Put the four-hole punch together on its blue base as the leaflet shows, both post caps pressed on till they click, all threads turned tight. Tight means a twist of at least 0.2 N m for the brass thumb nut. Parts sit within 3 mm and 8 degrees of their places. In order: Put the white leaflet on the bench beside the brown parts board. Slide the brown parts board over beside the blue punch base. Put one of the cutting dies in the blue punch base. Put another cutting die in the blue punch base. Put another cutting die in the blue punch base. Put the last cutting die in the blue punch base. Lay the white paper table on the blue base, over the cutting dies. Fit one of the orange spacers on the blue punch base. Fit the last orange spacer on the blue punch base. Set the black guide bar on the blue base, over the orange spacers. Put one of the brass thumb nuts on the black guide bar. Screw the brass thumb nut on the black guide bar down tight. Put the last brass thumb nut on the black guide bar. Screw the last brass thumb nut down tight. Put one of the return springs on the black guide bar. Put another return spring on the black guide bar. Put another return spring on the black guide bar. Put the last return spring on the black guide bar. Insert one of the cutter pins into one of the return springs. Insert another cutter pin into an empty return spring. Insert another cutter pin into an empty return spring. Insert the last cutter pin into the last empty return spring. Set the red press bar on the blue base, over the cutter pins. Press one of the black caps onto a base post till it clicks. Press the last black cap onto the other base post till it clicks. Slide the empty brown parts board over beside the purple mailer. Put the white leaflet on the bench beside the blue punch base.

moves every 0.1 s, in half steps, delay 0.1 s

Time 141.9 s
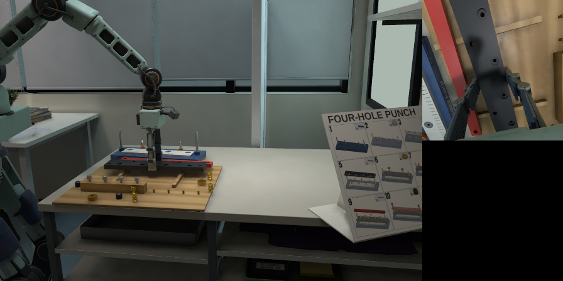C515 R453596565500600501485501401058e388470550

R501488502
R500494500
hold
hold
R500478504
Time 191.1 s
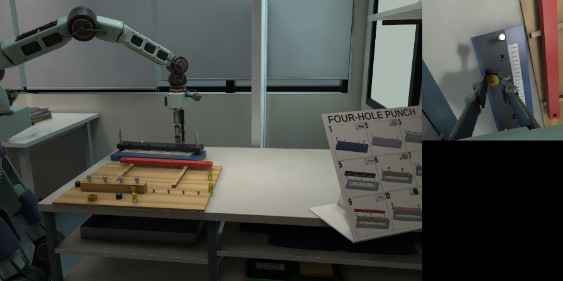C515 R470590617500600502468502405026e398484580

R503498501499606498500
R503498501499606498500
R503498501500606500500
R503498501500606500500
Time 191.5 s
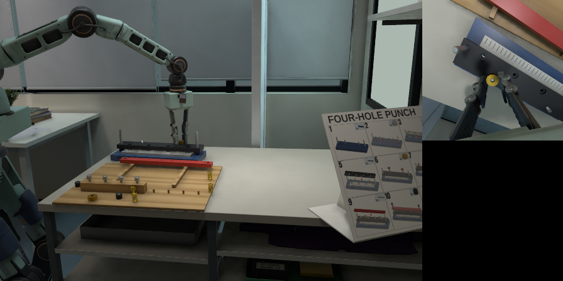C515 R470590617500600502410501457026e396482586

R502498499500606500500e495496519
R502498499500606500500
R502498499500606500500
R503498501498606501500
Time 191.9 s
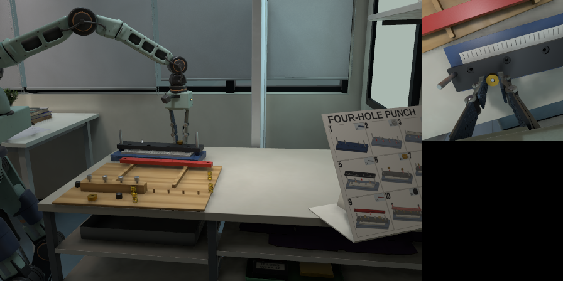C515 R470590617500600502406499535026e395482591

R503498501498602501500
R500498500499588498500
R499498498499568498500
R500498500500538500500
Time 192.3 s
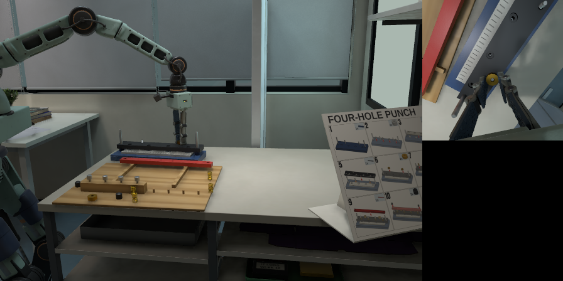C515 R470590617501600502451499587025e394482596

hold
hold
R500498500500502500511
hold
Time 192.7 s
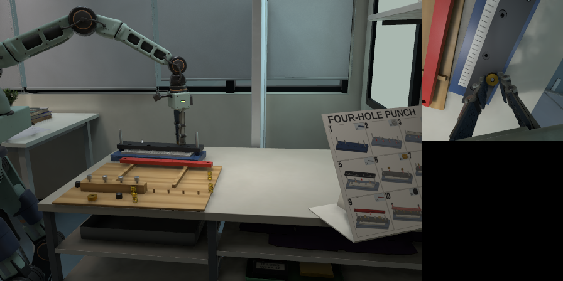C515 R470590617501600502460499592025e393482598

hold
hold
R497502499498496501500
R498502501498474501500
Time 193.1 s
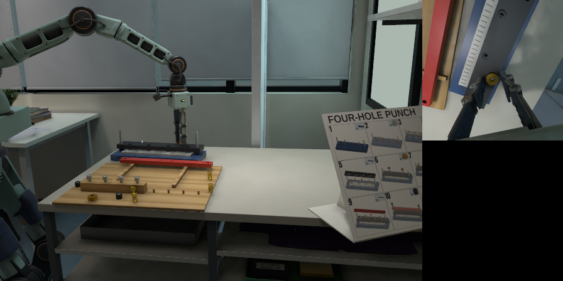C515 R470590617501600502460499592036e393482598

R500500500500448500500
R501500497500424500500
R500500500500408500500
R500500500500402500500
